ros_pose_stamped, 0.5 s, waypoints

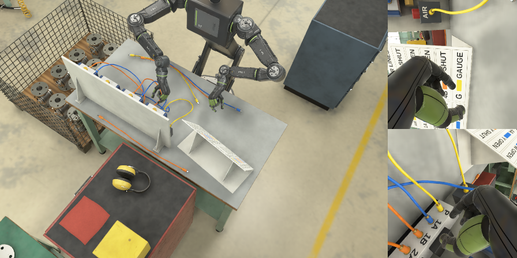R 585 -25 957, 66 -31 -69, 8 94 -34, 18, tips 15 24 124, 15 70 125, 6 43 74, -10 41 66, -22 40 59. L 409 294 901, 38 64 -67, -86 51 0, 18, tips 15 -24 124, 15 -70 125, 7 -44 74, -10 -40 66, -21 -39 60. Base. Camera 1390 687 2550, -42 -23 -88, -54 84 3
right_pose: {position: {x: 0.5854, y: -0.0250, z: 0.9574}, orientation: {x: -0.022, y: 0.918, z: -0.176, w: 0.354}}
right_gripper: {position: 0.0175}
right_thumb: {thumb_x: 0.0152, thumb_y: 0.0242, thumb_z: 0.1240}
right_index: {index_x: 0.0149, index_y: 0.0703, index_z: 0.1251}
right_middle: {middle_x: 0.0062, middle_y: 0.0432, middle_z: 0.0737}
right_ring: {ring_x: -0.0100, ring_y: 0.0407, ring_z: 0.0658}
right_little: {little_x: -0.0217, little_y: 0.0396, little_z: 0.0594}
left_pose: {position: {x: 0.4086, y: 0.2939, z: 0.9006}, orientation: {x: -0.452, y: 0.794, z: 0.199, w: 0.354}}
left_gripper: {position: 0.0178}
left_thumb: {thumb_x: 0.0152, thumb_y: -0.0239, thumb_z: 0.1241}
left_index: {index_x: 0.0154, index_y: -0.0698, index_z: 0.1252}
left_middle: {middle_x: 0.0066, middle_y: -0.0437, middle_z: 0.0740}
left_ring: {ring_x: -0.0096, ring_y: -0.0401, ring_z: 0.0664}
left_little: {little_x: -0.0215, little_y: -0.0390, little_z: 0.0598}
base: {forward: 0.0000, left: 0.0000, turn_left: 0.000}

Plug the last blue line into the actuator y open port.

right_pose: {position: {x: 0.4337, y: -0.0255, z: 0.9087}, orientation: {x: 0.268, y: 0.865, z: -0.244, w: 0.348}}
right_gripper: {position: 0.0176}
right_thumb: {thumb_x: 0.0151, thumb_y: 0.0242, thumb_z: 0.1240}
right_index: {index_x: 0.0149, index_y: 0.0696, index_z: 0.1248}
right_middle: {middle_x: 0.0059, middle_y: 0.0440, middle_z: 0.0735}
right_ring: {ring_x: -0.0101, ring_y: 0.0409, ring_z: 0.0655}
right_little: {little_x: -0.0214, little_y: 0.0396, little_z: 0.0588}
left_pose: {position: {x: 0.3682, y: 0.3237, z: 0.8802}, orientation: {x: -0.529, y: 0.744, z: 0.234, w: 0.333}}
left_thumb: {thumb_x: 0.0151, thumb_y: -0.0240, thumb_z: 0.1240}
left_index: {index_x: 0.0152, index_y: -0.0699, index_z: 0.1251}
left_middle: {middle_x: 0.0065, middle_y: -0.0439, middle_z: 0.0737}
left_ring: {ring_x: -0.0097, ring_y: -0.0404, ring_z: 0.0662}
left_little: {little_x: -0.0213, little_y: -0.0389, little_z: 0.0605}
base: {forward: -0.0001, left: 0.0000, turn_left: 0.000}
